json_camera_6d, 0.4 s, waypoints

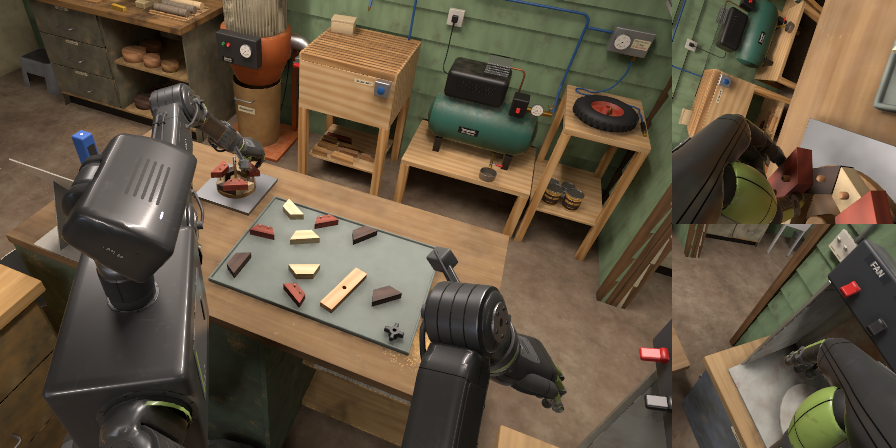R 211 217 620, -7 74 67, 98 -7 19, 96, tips 15 -12 123, 21 106 124, 4 106 125, -13 107 122, -28 104 102. L -280 -181 1541, -26 51 82, -79 37 -48, 13, tips 15 -28 124, 15 -68 125, 6 -45 63, -10 -43 56, -22 -42 51. Base. Camera 991, 7 -74 -67
{"right": {"position": [0.211, 0.217, 0.620], "rotation": [-0.186, -0.672, 0.717, 0.980, -0.072, 0.186], "gripper": 0.096, "thumb": [0.015, -0.012, 0.123], "index": [0.021, 0.106, 0.124], "middle": [0.004, 0.106, 0.125], "ring": [-0.013, 0.107, 0.122], "little": [-0.028, 0.104, 0.102]}, "left": {"position": [-0.280, -0.181, 1.541], "rotation": [0.550, 0.777, -0.306, -0.794, 0.374, -0.479], "gripper": 0.013, "thumb": [0.015, -0.028, 0.124], "index": [0.015, -0.068, 0.125], "middle": [0.006, -0.045, 0.063], "ring": [-0.010, -0.043, 0.056], "little": [-0.022, -0.042, 0.051]}, "base": [0.000, 0.000, 0.000]}

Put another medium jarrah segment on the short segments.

{"right": {"position": [0.211, 0.216, 0.620], "rotation": [-0.186, -0.671, 0.718, 0.980, -0.072, 0.186], "gripper": 0.096, "thumb": [0.015, -0.012, 0.123], "index": [0.021, 0.106, 0.124], "middle": [0.004, 0.106, 0.125], "ring": [-0.013, 0.107, 0.122], "little": [-0.028, 0.104, 0.102]}, "left": {"position": [-0.280, -0.181, 1.542], "rotation": [0.550, 0.777, -0.308, -0.795, 0.372, -0.480], "gripper": 0.018, "thumb": [0.015, -0.024, 0.124], "index": [0.016, -0.072, 0.125], "middle": [0.006, -0.045, 0.062], "ring": [-0.010, -0.043, 0.056], "little": [-0.022, -0.042, 0.051]}, "base": [0.000, 0.000, 0.000]}
